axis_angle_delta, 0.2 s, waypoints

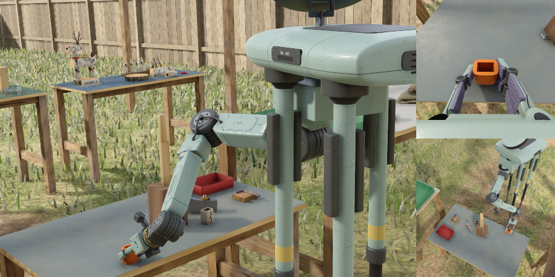R 546 420 33, 78 27 -57, 32 -95 0, 43. Base. Camera -1097 818 784, 90 -37 -24, -39 -92 -4

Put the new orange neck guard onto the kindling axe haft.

position: 0.1 -0.1 2.4; rotation: 0.66 0.72 0.19 0.1; gripper: 3.9
base: 0.0 0.0 0.0
